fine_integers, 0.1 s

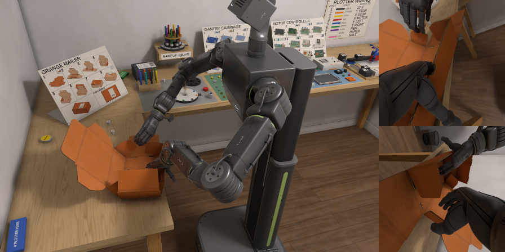R 486 -122 930, 72 -11 -68, 14 99 -1, 41, tips 12 13 104, 18 66 105, 3 66 105, -11 67 102, -22 69 92. L 417 54 865, -6 9 -99, -66 74 11, 81, tips 13 22 97, 17 -101 97, 3 -101 99, -10 -101 96, -23 -97 78. Base. Camera 522 986 1769, -18 -80 -57, -98 22 1
48589,-12217,92997,1622,23197,-778,4053,1218,1275,10423,1779,6565,10547,333,6610,10495,-1053,6687,10239,-2248,6850,9199,41667,5425,86467,11108,-29040,-1616,8060,1284,2194,9662,1733,-10075,9732,334,-10120,9886,-1012,-10141,9569,-2335,-9745,7837,0,0,0

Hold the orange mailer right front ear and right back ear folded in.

50510,-11885,91353,1622,23206,-773,3272,1219,1714,10423,1778,6079,10547,333,6172,10494,-1053,6201,10239,-2349,6466,9198,41338,5620,85654,10926,-28832,-2175,8060,1297,2214,9736,1734,-10070,9737,683,-8610,10371,-1004,-10087,9572,-2348,-9792,7695,2,7,0
